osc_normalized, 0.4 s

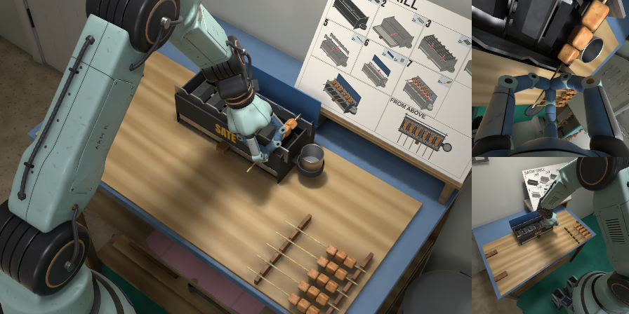R 478 -90 118, 5 -42 -91, -4 -91 42, 0, tips 0 -9 132, 6 4 132, -6 4 132. Base. Camera -260 -525 1242, 49 34 -80, 58 -82 0

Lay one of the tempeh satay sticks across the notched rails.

[0.001, -0.001, -0.006, 0.000, 0.000, 0.000, 1.00, 0.000, 0.000, 0.000, 0.000, 0.000, 0.000, 0.000, 0.000, 0.000, 0.000, 0.000, 0.000]
